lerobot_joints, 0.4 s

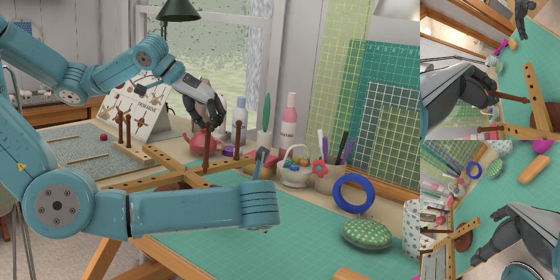R joints 36 23 0 59 74 -82 37, 541 -233 171, -17 96 -22, 77 -1 -64, 96, tips 15 -12 123, 21 106 124, 4 106 125. L joints 52 9 -47 93 19 -75 0, 571 16 261, 37 17 -91, -68 72 -14, 13, tips 15 -32 124, 24 -58 126, 7 -61 126. Torso joints 420. Base. Camera 199 -949 573, 35 88 -32, 94 -35 5
{"right_j1.pos": 35.6, "right_j2.pos": 23.0, "right_j3.pos": -0.2, "right_j4.pos": 58.8, "right_j5.pos": 74.1, "right_j6.pos": -82.3, "right_j7.pos": 36.5, "right_grip.pos": 100, "right_thumb_x.pos": 15.0, "right_thumb_y.pos": -12.0, "right_thumb_z.pos": 123.1, "right_index_x.pos": 21.2, "right_index_y.pos": 105.6, "right_index_z.pos": 124.3, "right_middle_x.pos": 4.0, "right_middle_y.pos": 106.3, "right_middle_z.pos": 125.3, "left_j1.pos": 52.0, "left_j2.pos": 9.2, "left_j3.pos": -47.3, "left_j4.pos": 93.4, "left_j5.pos": 19.3, "left_j6.pos": -75.3, "left_j7.pos": 0.3, "left_grip.pos": 13, "left_thumb_x.pos": 14.5, "left_thumb_y.pos": -32.0, "left_thumb_z.pos": 124.2, "left_index_x.pos": 23.9, "left_index_y.pos": -58.5, "left_index_z.pos": 125.7, "left_middle_x.pos": 6.7, "left_middle_y.pos": -61.0, "left_middle_z.pos": 125.7, "t1.pos": 420.2, "forward.pos": 0.0, "left.pos": 0.0, "turn_left.pos": 0.0}

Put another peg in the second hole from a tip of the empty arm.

{"right_j1.pos": 35.6, "right_j2.pos": 22.9, "right_j3.pos": -0.2, "right_j4.pos": 58.7, "right_j5.pos": 74.1, "right_j6.pos": -82.3, "right_j7.pos": 36.5, "right_grip.pos": 100, "right_thumb_x.pos": 15.0, "right_thumb_y.pos": -12.0, "right_thumb_z.pos": 123.1, "right_index_x.pos": 21.2, "right_index_y.pos": 105.6, "right_index_z.pos": 124.3, "right_middle_x.pos": 4.0, "right_middle_y.pos": 106.3, "right_middle_z.pos": 125.3, "left_j1.pos": 57.4, "left_j2.pos": -1.6, "left_j3.pos": -53.3, "left_j4.pos": 78.0, "left_j5.pos": 15.9, "left_j6.pos": -69.7, "left_j7.pos": 3.8, "left_grip.pos": 0, "left_thumb_x.pos": 14.8, "left_thumb_y.pos": -37.4, "left_thumb_z.pos": 123.0, "left_index_x.pos": 22.9, "left_index_y.pos": -56.4, "left_index_z.pos": 124.4, "left_middle_x.pos": 6.5, "left_middle_y.pos": -57.5, "left_middle_z.pos": 124.4, "t1.pos": 420.6, "forward.pos": 0.1, "left.pos": 0.0, "turn_left.pos": 0.0}
